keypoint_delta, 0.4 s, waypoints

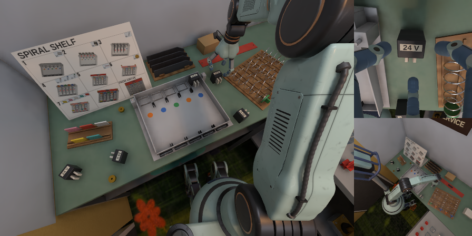R 211 512 509, 0 100 -1, 100 0 -3, 66, tips 0 -41 146, 35 20 147, -35 21 147. Base. Camera 602, 0 91 43, 100 0 0

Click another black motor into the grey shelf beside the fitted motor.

R497533496505501502496500494t500501500i500500500m500500500
